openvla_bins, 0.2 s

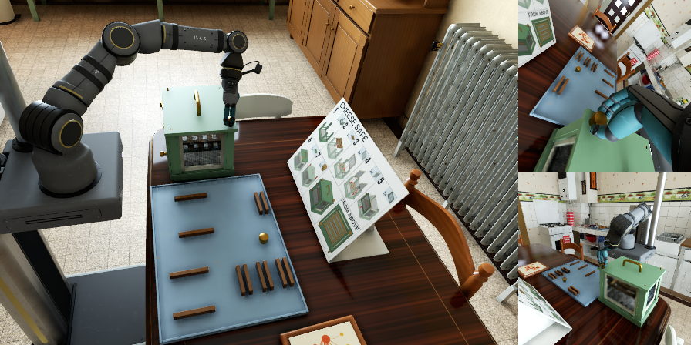R -84 -161 1126, -9 72 69, -10 68 -73, 22, tips 12 21 104, 18 56 106, 3 55 105. Base. Camera 889, 8 -72 -69

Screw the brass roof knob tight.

128 128 128 132 93 95 73 127 124 129 128 131 129 128 130 128 128 128 128
